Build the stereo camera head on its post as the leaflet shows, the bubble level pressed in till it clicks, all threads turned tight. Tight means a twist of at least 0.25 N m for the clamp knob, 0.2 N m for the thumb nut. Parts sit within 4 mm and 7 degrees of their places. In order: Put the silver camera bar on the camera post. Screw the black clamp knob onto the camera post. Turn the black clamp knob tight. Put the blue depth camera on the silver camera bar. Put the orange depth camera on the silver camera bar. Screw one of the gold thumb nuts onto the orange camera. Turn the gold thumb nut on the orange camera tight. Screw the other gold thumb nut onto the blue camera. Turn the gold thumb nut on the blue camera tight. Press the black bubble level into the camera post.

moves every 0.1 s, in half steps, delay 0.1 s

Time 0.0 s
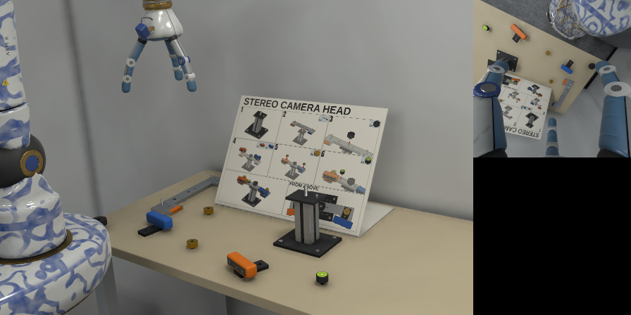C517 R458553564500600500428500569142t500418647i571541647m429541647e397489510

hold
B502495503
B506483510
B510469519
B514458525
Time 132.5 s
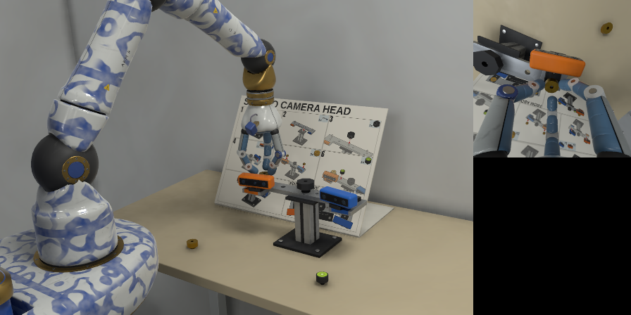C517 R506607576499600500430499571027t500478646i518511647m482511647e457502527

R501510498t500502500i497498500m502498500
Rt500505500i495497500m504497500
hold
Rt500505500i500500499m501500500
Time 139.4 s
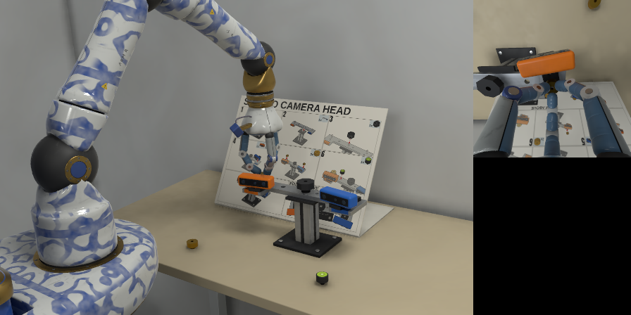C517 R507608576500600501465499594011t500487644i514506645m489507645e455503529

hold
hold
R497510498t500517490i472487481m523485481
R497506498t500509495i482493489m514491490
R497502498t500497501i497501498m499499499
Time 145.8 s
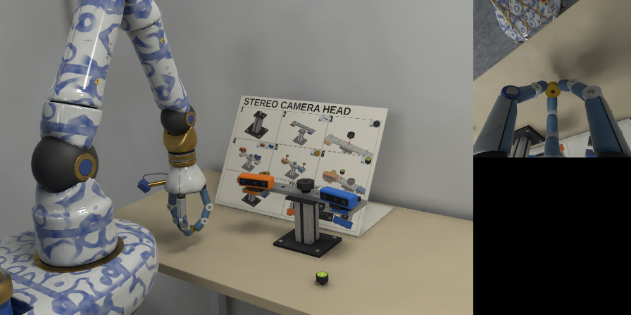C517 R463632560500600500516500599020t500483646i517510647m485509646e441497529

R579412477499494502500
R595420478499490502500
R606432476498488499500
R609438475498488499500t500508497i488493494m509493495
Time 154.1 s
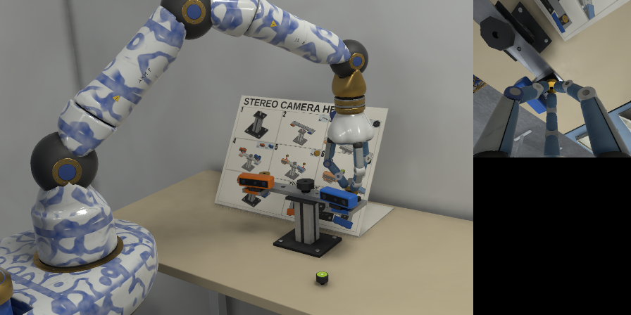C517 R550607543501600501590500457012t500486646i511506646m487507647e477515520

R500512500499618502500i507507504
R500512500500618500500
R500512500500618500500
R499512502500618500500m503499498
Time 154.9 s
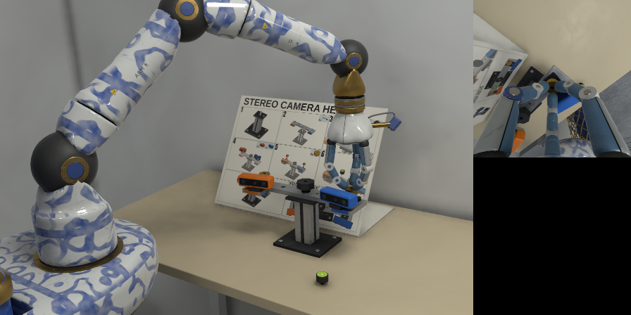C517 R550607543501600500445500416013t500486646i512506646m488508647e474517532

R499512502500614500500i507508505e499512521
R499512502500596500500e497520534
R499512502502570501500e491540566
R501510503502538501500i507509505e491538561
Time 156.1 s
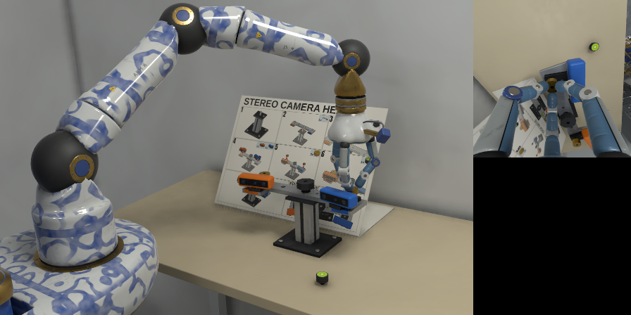C517 R550607542499600499400499496015t500485646i515511648m488507646e472524544

R500496500500436500500i500498499
R503500499500410500500i498496498
R503500499500392500500i496495497
R500498500500386500500i496496498
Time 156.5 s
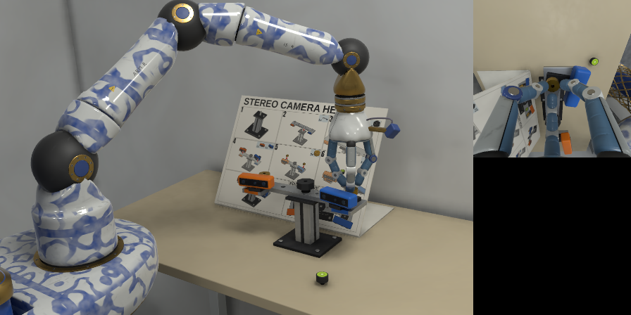C517 R550606543500600499411499454019t500485646i518512649m487508646e472522542

R500498500500386500500
R498500499499386502500
R500500500499386502500
R500500500500386500500i500499500
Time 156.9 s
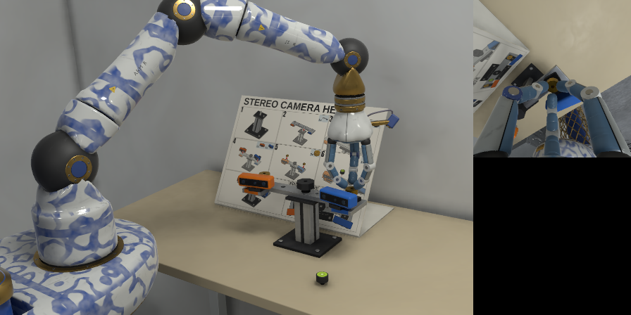C517 R550606543500600499476499403015t500485646i514509647m487508647e473518536

R501500498500386500500
R501500498500386500500
R500500500499386502500
R498500499499386502500
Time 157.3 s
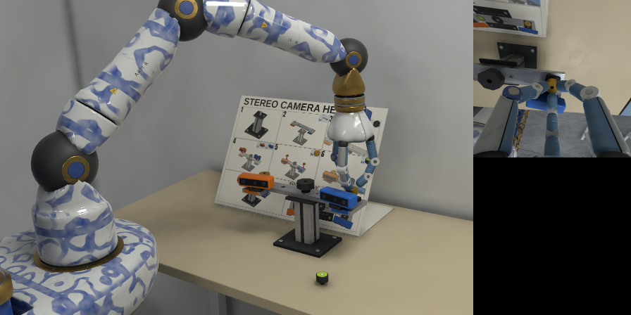C517 R550606543501600500557499418015t500485646i514508647m487508647e474516531

R500500500499386502500
R500500500501386503500
R500500500501386503500t500501500i498499499m502499499
R499500497500384500500t500504498i493496497m506496497
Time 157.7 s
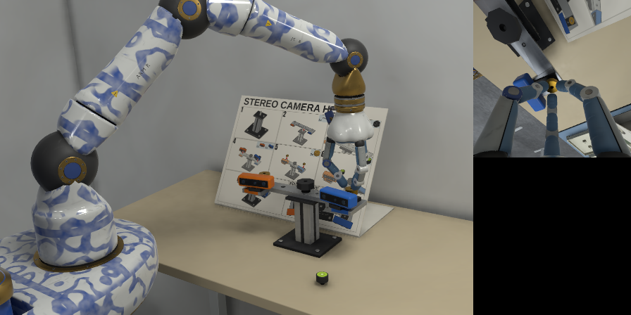C517 R550606543500600500599500489015t500485646i514508647m487508647e475515525

R499500497500384500500t500501500i498499499m501499499
R500500500499386502500t500503499i496498498m504498498
R500500500499386502500t500505498i494496497m507496497
R500502500499386502500t500499501i501501501m499501501
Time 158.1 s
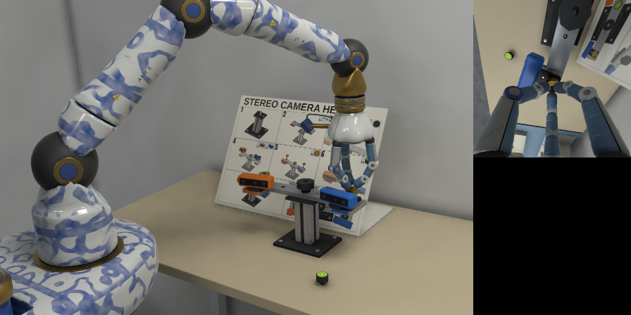C517 R550606542501600500580499560009t500487645i510506645m490506645e477514520

R500500500500386500500t500501500i499499500m501500500
R500500500500386500500t500497502i504503503m495503503
R500500500499386502500t500498501
R500500500499386502500
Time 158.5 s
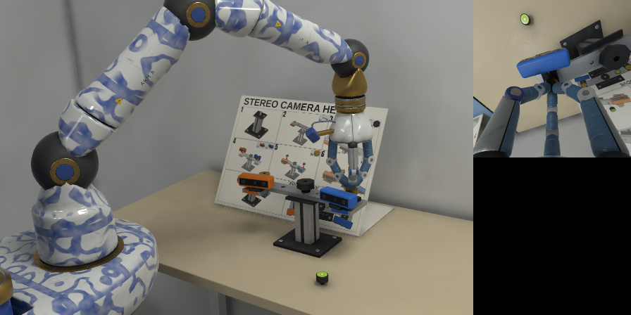C517 R550606543500600501497499600005t500488645i509505645m491505645e479514515

R500500500499386502500
R500500500500386500500
R500502500502386501500
R500500500499386502500
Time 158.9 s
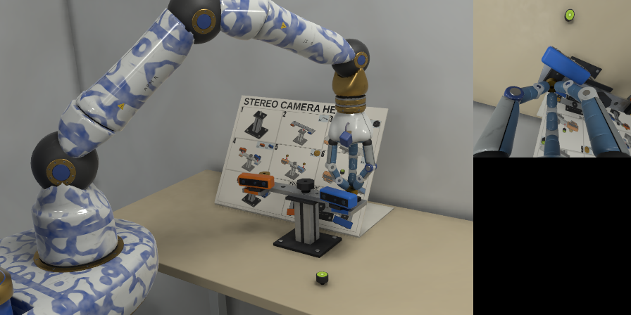C517 R550606543500600500423500563011t500486646i511507647m488507647e481516510

R501500498499386502500i501500500
R500502500500386500500
R498502499500398500500
R497504501499420502500e520524454
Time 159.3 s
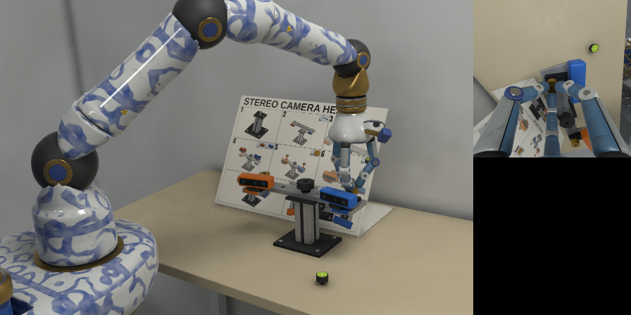C517 R550606543499600500401499483011t500486646i511507646m488507647e483517505

R500506500499450502500e529536440
R504512498502478501500
R502514501503508499500i503500501
R502514501501536498500
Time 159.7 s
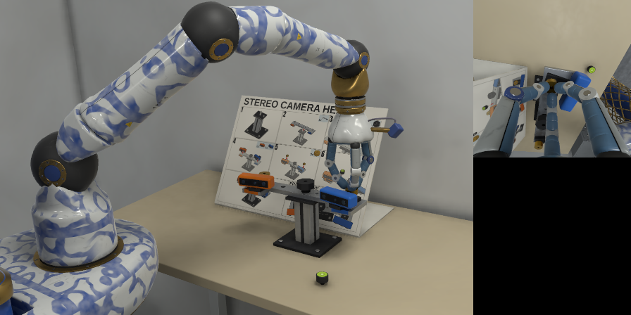C517 R550606542500600499416499445011t500486646i510507645m487507647e487522496

R502514501500566500500i503500502
R502514501500594500500i504500502
R502514501500612500500i504500503
R503514499500618500500t500499501
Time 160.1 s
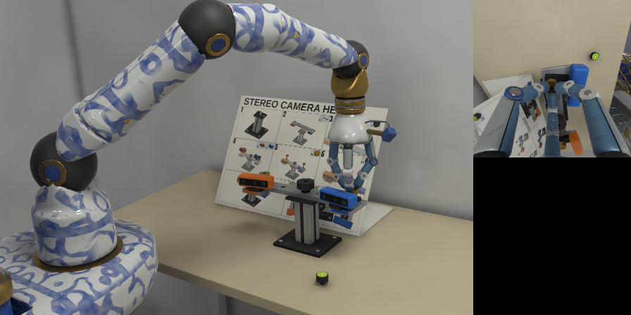C517 R550607543500600500401500485011t500487646i511507645m488508646e486520499

R501514498501618498500
R501514498501618498500i505501503
R501514498500618500500
R503514499500618500500i506501504m500499500e495498518
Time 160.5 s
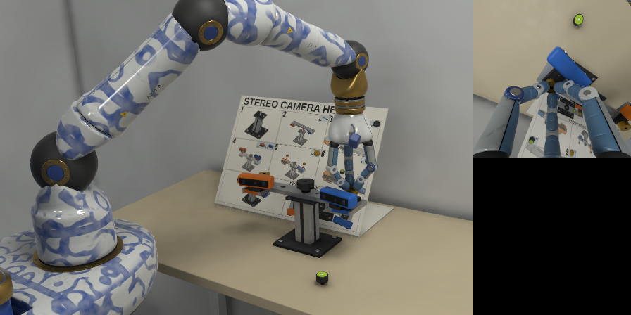C517 R550607543500600501424500565011t500486647i510506645m488507647e483517504

R501514498500618500500
R501514498500618500500i506502504
R501514498500618500500i507502504
R501512498500620500500
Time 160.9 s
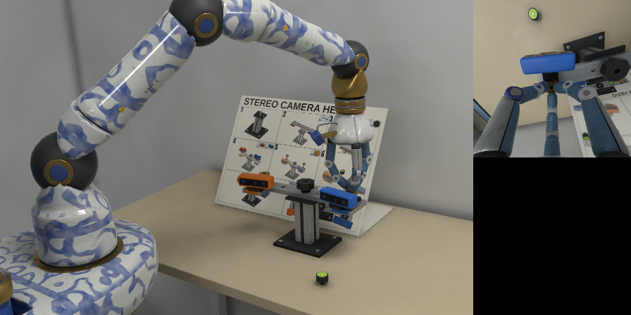C517 R550607543500600501499499600010t500486647i510506645m488507647e482516508

R499512497500620500500i508503505
R499512497500618500500t500498500
R499512497500618500500i509503505m500499500
R500512500500618500500i509504505
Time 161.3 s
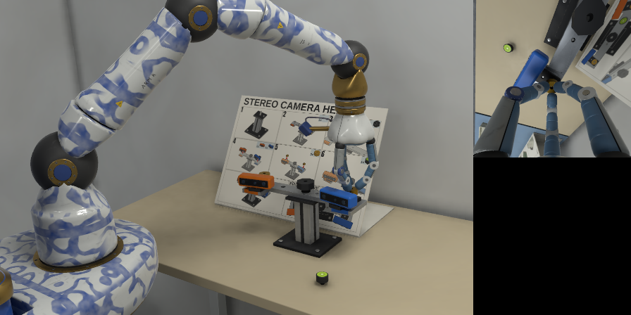C517 R550607543500600501575499566011t500486647i510505646m487507647e479515514

R500512500498618499500t500501500i509505505
R500512500498618499500i510506505m501500500
R500512500500618500500
R500512500500618500500i510507505
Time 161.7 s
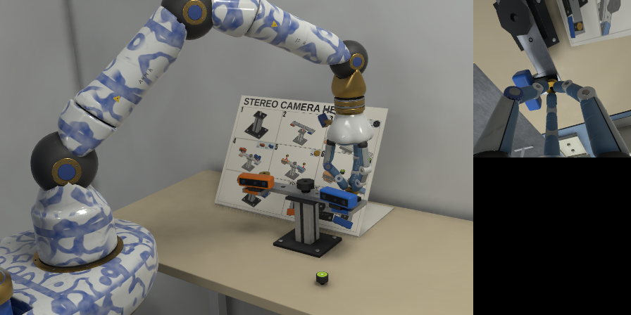C517 R550607543501600500599499487011t500486647i511504646m487507647e477514519

R500512500500618500500
R500512500500618500500i510508505
R500512500500618500500
R500512500500618500500i511508505m500500499
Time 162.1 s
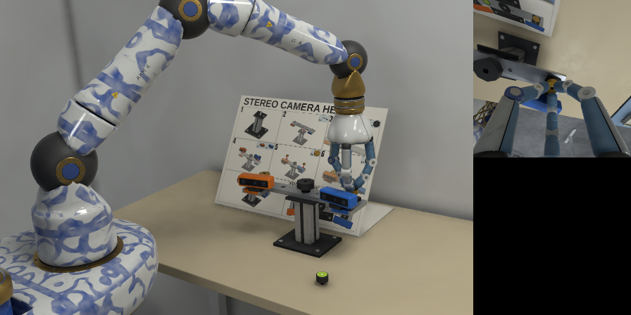C517 R550607543501600500555499416011t500486647i511505646m488507647e475515525

R500512500502618501500i511508505
R500512500502618501500i511509505
R500512500501618503500e500512522
R500512500500618500500
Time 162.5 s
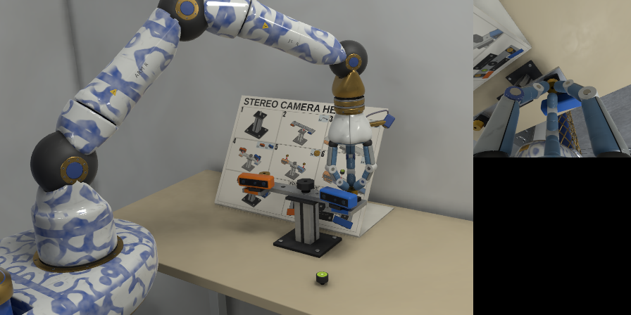C517 R550607543501600500473500404012t500486647i512506646m488507646e474516531

R500512500500620500500i510509505
R500510500502620501500i510510506
R500510500502606501500
R498512499502582501500e494532551
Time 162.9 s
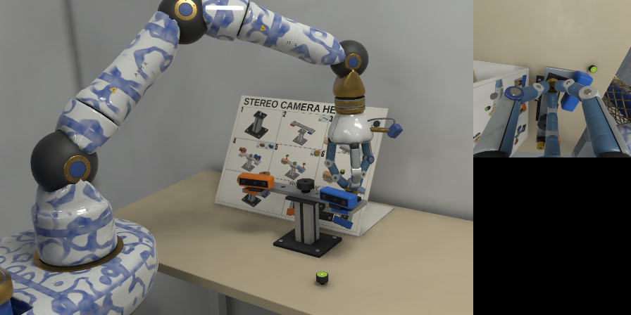C517 R550607543500600499410500457012t500486647i513505646m488507646e473519536

R497512501500554500500i509511506e489542565
R500510504500526500500e493530543
Ri511512506e499514516
Ri510513506
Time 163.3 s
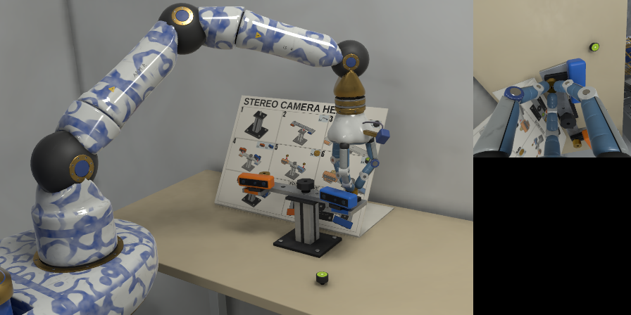C517 R550607542500600499400500497011t500486647i512505646m488507646e472524545

hold
R499506502t500498500i513514505m499501500
R499498502
R497494501500488500500i513514505
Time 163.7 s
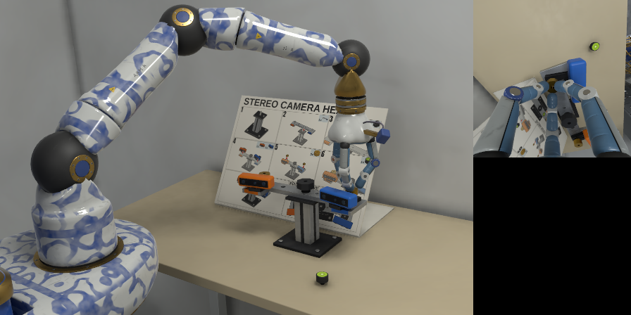C517 R550607543499600499400499497014t500485647i513507647m487508646e472525545

R497496501501466498500i505505502
R498498499500438500500i502501500
R501498498500410500500i500499499
R503500499500392500500i499497499
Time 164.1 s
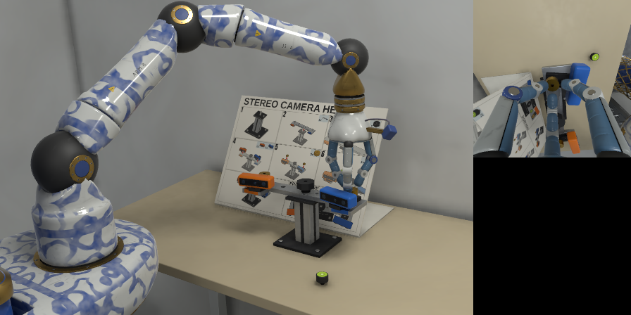C517 R550607543499600499407499464021t500484647i520515650m487508646e471523544

R500498500500384500500i495494498
R500500500500384500500i495494498
R500500500499386502500i496496498
R501500498499386502500
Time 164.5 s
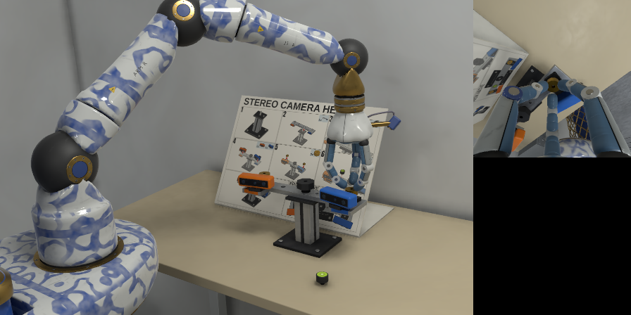C517 R550607543500600499465499406017t500484647i515509648m487508646e472520538

R501498498500386500500
R498500499502386501500
R500500500499384502500
R500500500499384502500
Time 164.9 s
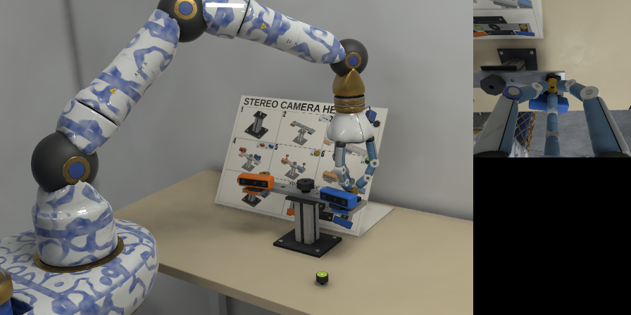C517 R550607542500600500548499412016t500484647i514508647m487508646e473517533

R500500500500386500500
R501500498500386500500
R501500498499384502500
R500500500499384502500t500502499i497498498m501499499
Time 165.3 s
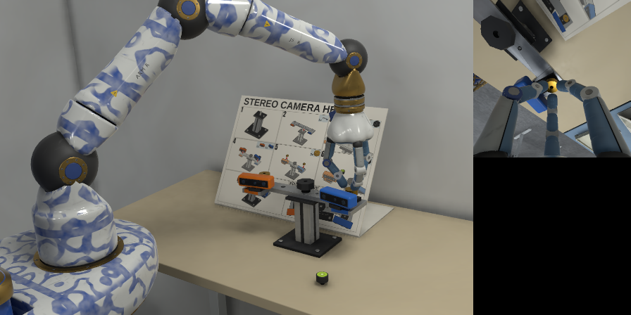C517 R550606543501600500598499479016t500484647i514508647m487508646e475515527

R498500499501386503500t500505498i493496497m505496498
R498500499501386503500t500501500i498499499m500499500
R500500500499386502500t500503499i496498498m503498498
R500500500500386500500t500499501i502501501m499501501
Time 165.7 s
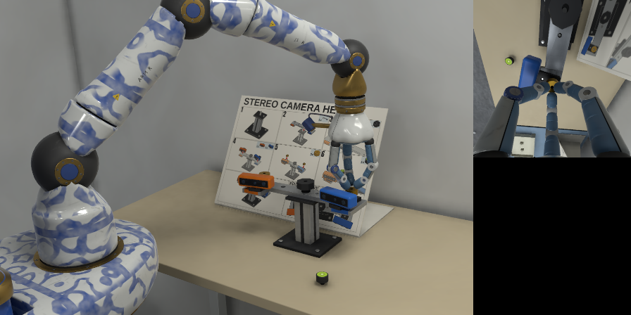C517 R550606542500600500580500560009t500487646i510506645m489506645e477515521

R500500500500384500500t500501500i499499500m502499500
R500500500499384502500t500504498i495497498m505497498
R500500500499386502500t500499500i502501501m499501501
R500500500500386500500t500498501
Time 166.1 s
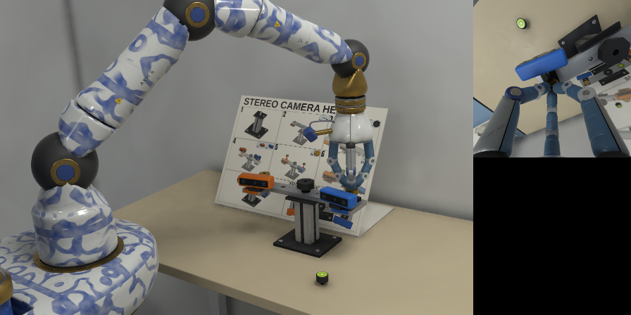C517 R550606543500600500507500600003t500489645i508504644m492505644e478515516

R500500500500386500500t500497502
R500502500499384502500
R500502500499386502500
R500500500499386502500
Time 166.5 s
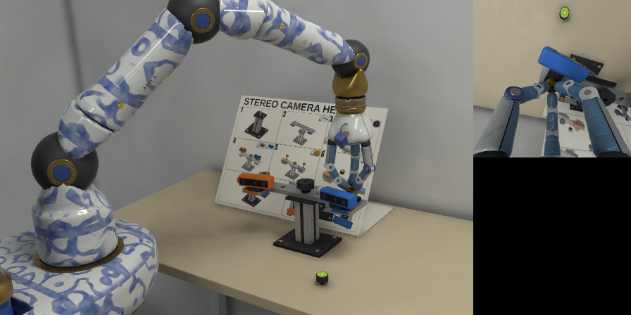C517 R550607543499600500429500571011t500486647i512507646m489507646e480515511

R500500500500386500500
R500500500502384501500
R498500499499384502500
R500500500499398502500
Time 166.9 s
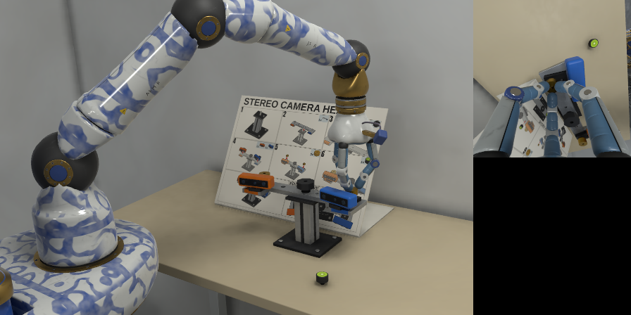C517 R550606543499600500400499504011t500486647i512507646m488507646e482517506

R499504502499420502500e523524450
R500506500500450500500e529536433
R502512497503480499500
R501516498502508501500m499501501e509516482
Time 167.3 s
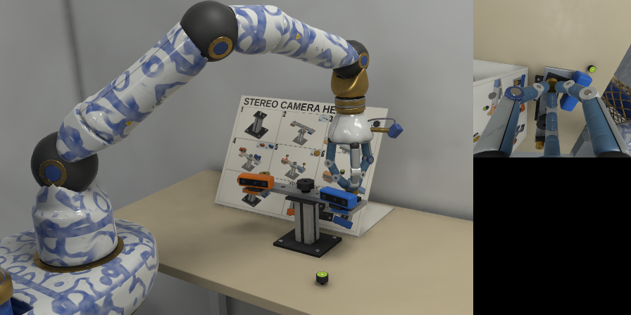C517 R550606543500600499416500445011t500486647i512507646m488506646e487521497

R500516500500536500500i501500501e504506498
R501514498500566500500m499502502
R501514498500594500500i500501502
R503514499500612500500m498503502
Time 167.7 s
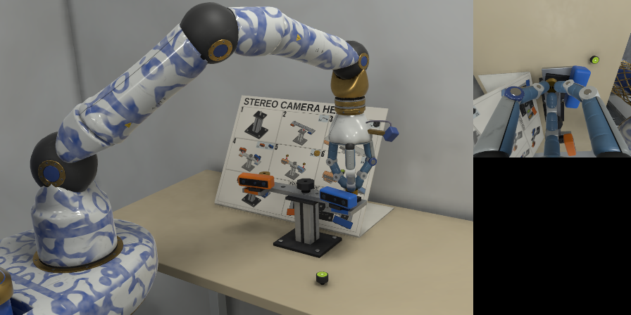C517 R550607543500600500403500476011t500486647i512506645m489506645e487522496

R502514501500618500500m498503503
R500514500500618500500i501503503
R500514500500618500500
R501516498498618499500
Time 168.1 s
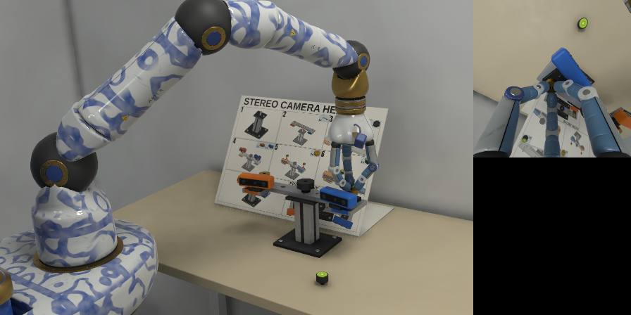C517 R550607543500600501417499556010t500486647i511505646m489506646e485519501

R502516501498618499500i502504502
R502516501500620500500
R500516500500618500500i503505502
R501516498500618500500m497503502
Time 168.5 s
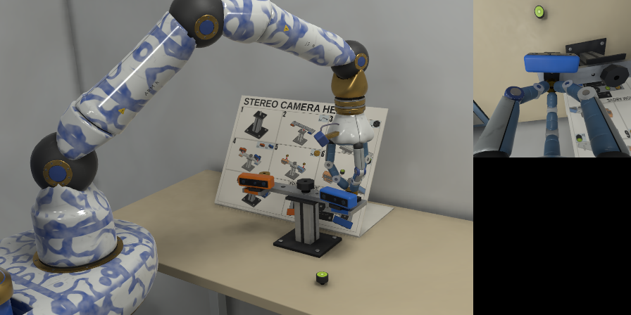C517 R550607543500600501489499599010t500486647i511505646m489507646e482517506

R500514500500618500500
R500514500500620500500i503505502
R500514500500620500500
R500514500500618500500m496502502
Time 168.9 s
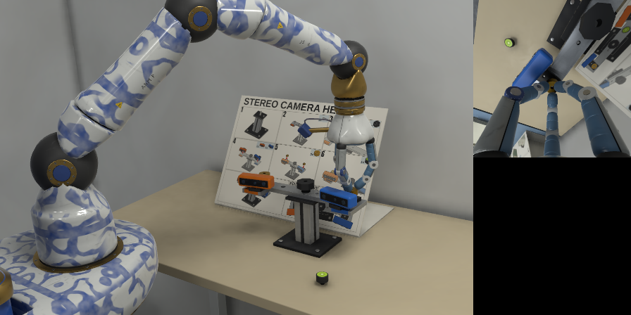C517 R550607542501600501568499574011t500486647i512506646m489507646e480515512

R502514501502618501500i503506502
R502514501502618501500
R500512500500618500500
R500512500500618500500i504506503m495502503
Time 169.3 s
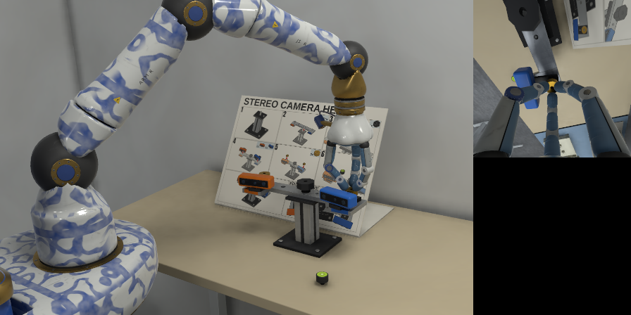C517 R550607542501600500600499498011t500486647i512506646m489507646e478515517

R502512501500618500500m495502503
R502512501502618501500
R502512501500618500500i504506503
R500512500500620500500m495502503
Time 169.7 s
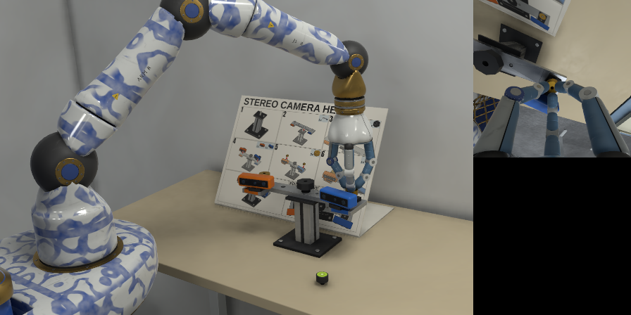C517 R550607543500600500564500423011t500486647i512507646m489507646e476515523

R500512500501620498500m494502503
R500512500501618498500
R500512500500618500500i504505503m494501503
R500512500500618500500
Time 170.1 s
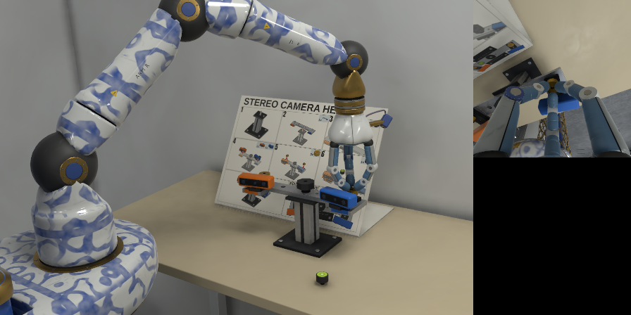C517 R550607543500600499484500401011t500486647i512507646m489507646e475516529

R500512500501618498500m493501504
R500512500501618498500e498510522
R501512503500618500500e498512522
R501512503500606500500m492502504e498514525
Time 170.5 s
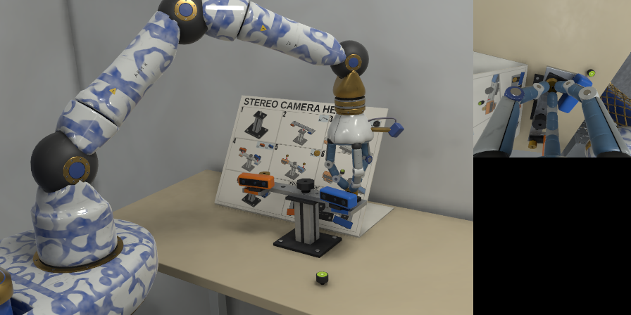C517 R550607542500600500415500448011t500486647i512507646m489506646e474518534

R500514500500584500500i505506503e492530552
R499512502500554500500m491502503e490542567
Rm491503503e492530545
R503510502i500499500
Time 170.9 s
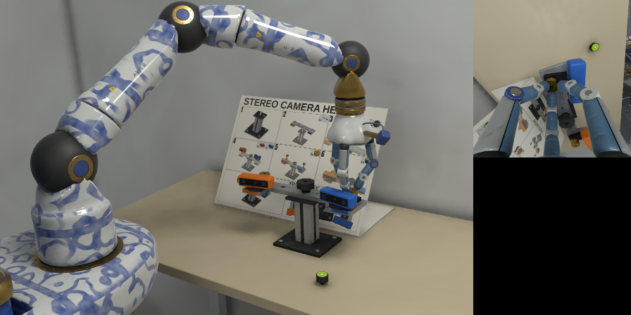C517 R550608542499600500400499496013t500486647i515510648m490505646e472523543

Rm490504505
Ri499498499m490504505
R501504503t500497500i500499499m488505505
R501498503m487506505
R501496503500490500500i500499499m486506505
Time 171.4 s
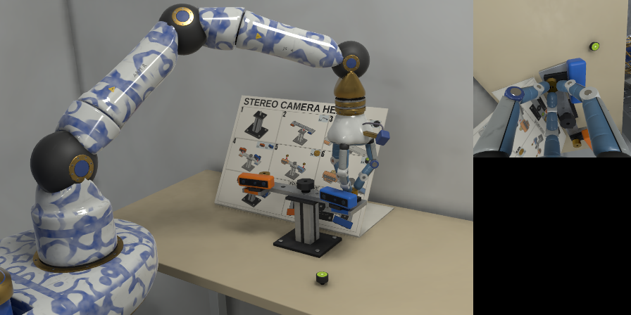C517 R550608542499600500400499497012t500486647i514509648m489506646e472524545

R501496503501468498500m489505503
R503496499501440498500m504499498
R501498498500412500500m508497497
R500500500497396501500t500501500m508497497
